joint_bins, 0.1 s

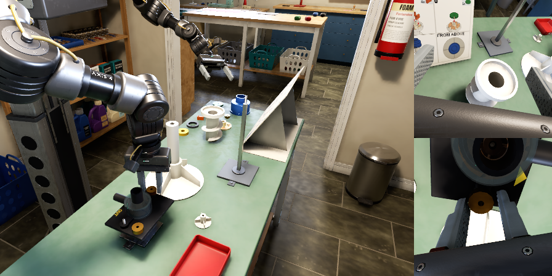R joints 48 43 -83 88 -64 -29 30, 426 -324 846, 0 0 -100, -99 -11 0, 33. L joints 23 50 -48 90 -23 11 -128, 549 246 985, 53 -74 -41, -76 -63 17, 110. Torso joints 940. Base. Camera 649 -891 1356, -11 86 -51, 99 14 2

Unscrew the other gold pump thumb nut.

123 127 137 127 124 125 167 78 128 128 128 128 128 128 128 255 128 128 128 128
